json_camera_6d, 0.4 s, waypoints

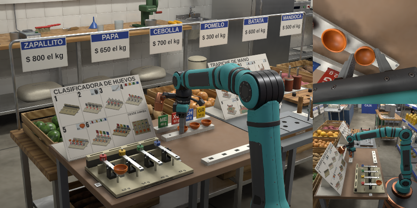R 119 107 1948, -1 95 33, -20 32 -93, 47. Camera 767, 0 -95 -32
{"arm": {"position": [0.119, 0.107, 1.948], "rotation": [0.981, 0.071, -0.183, -0.196, 0.318, -0.928], "gripper": 0.047}}

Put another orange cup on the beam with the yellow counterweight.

{"arm": {"position": [0.111, 0.050, 1.909], "rotation": [0.979, 0.072, -0.192, -0.205, 0.316, -0.927], "gripper": 0.044}}
